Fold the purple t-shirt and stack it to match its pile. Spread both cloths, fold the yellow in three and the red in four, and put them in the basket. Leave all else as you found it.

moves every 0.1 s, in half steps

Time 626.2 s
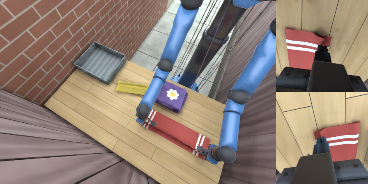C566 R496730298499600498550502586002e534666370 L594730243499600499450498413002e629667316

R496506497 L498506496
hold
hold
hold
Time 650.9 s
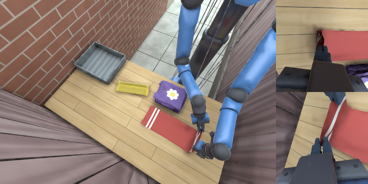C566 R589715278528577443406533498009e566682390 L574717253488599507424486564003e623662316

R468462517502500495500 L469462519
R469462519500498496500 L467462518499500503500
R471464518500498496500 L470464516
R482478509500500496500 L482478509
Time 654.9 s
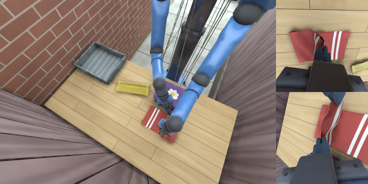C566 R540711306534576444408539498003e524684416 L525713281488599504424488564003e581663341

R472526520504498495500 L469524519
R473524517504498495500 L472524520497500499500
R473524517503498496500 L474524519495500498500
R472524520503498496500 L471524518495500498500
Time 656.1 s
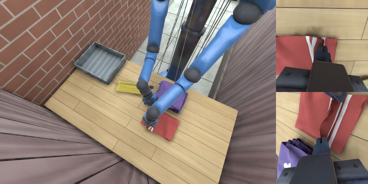C566 R521730318543577453412547496003e519685423 L506732293493600493424499565003e570661349

R483516511 L482516512
R495504503
hold
hold
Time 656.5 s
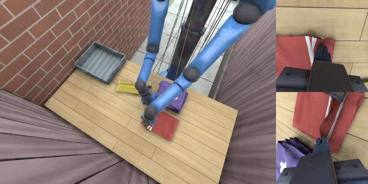C566 R519731319544577454412548496003e518685423 L504733294493599492423500564003e568660350

hold
hold
R494506506502498499500 L493506504497500499500
R487512509 L487512509496500497500
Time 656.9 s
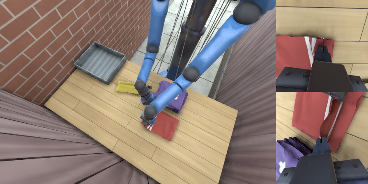C566 R519732320544577454412548496003e518685423 L504734294493599492423500564003e568660350

R485514510 L485514510496500497500
R485514510502498499500 L484514509497500499500
R485514510 L484512509496500500500
R486512508 L485510510
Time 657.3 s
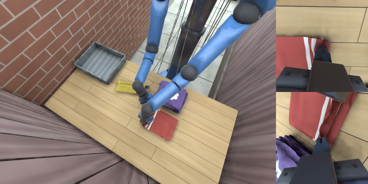C566 R515735322545577456413549495003e517685423 L500737297494599489423503564003e564658350

R492508507 L492508507
hold
hold
R500498500
hold
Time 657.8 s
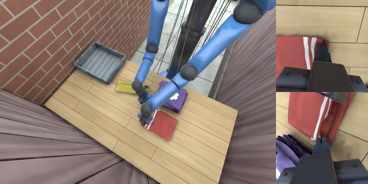C566 R514736322545577456413548495003e516685423 L499738297494599489423503564003e563657350

hold
R498500501 L498500501
L498500501499500498500
hold
hold
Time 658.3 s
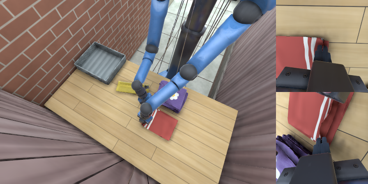C566 R514736323545577456413548495003e516685423 L499738297495599488423504564003e563656350

hold
R499498503502498499500 L498500501
R499496507502496499500 L498498501
R500498509503496496500
R501498511503498496525 L500498500500500500537
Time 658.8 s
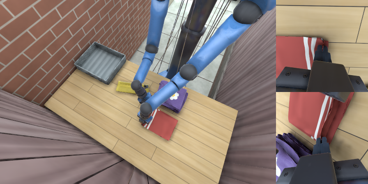C566 R514736324547577457413550494003e516685423 L499738297495599489423504564003e563656350

L497498499
R500496504
R499496503500498500500 L500498500
R498496501 L501498502
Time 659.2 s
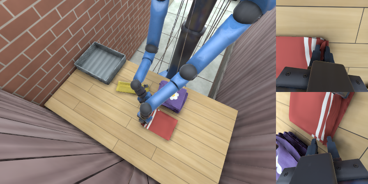C566 R514735325548577458414550494028e516685423 L498737297495599489423504564013e562656350

R500496500
R500494500 L500498500
L500498500
R498496501
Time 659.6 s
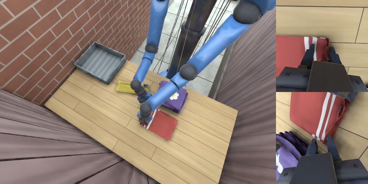C566 R514734325548577458414550493028e516685423 L498737297495599488423504564040e562656350

hold
hold
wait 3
L501498502
hold
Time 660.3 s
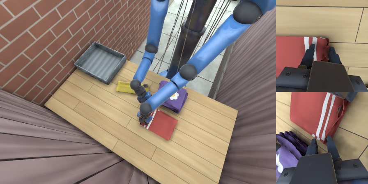C566 R514734325548577458414550493028e516685423 L498737297495599488423504564040e563656350

hold
hold
R490504499501502506500 L490500503
R478508498501506511500 L480500509
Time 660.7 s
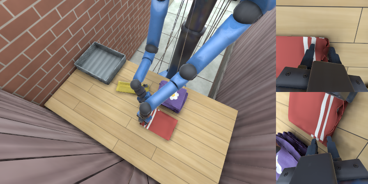C566 R512735325545579458412548495028e516685423 L497737298495599488423504564040e562655350

R474506503503506510500 L477500512
R476504511502506508500 L479500511498500501500
R478502514502506508500 L479500511
R478502514503506510500 L477500512499500503500
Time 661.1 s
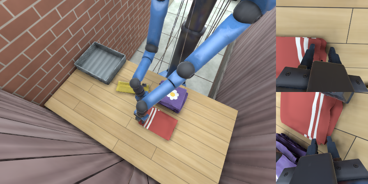C566 R507735327538582458409542500028e516686425 L492737301495599488423504564040e557650350

R477500512505508509500 L477500512
R480498513504508507507 L481498510498500501500e468452492
R482488512501506506500 L485486506e498504508
R485474510500506504500 L492476507501500502500e524548519
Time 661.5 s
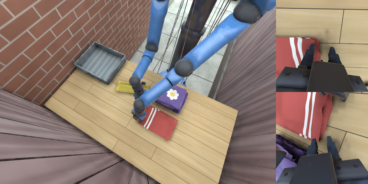C566 R502734329531585457407537506028e517687427 L488736303494599487423504564040e553644350

R489466508502506504500 L497470506504502503500e527548517
R487460509502506504500 L498464505502502504500e522536511
R485458510501506502500 L497462504502500504500e516526509
R488472507501504502500 L497474504
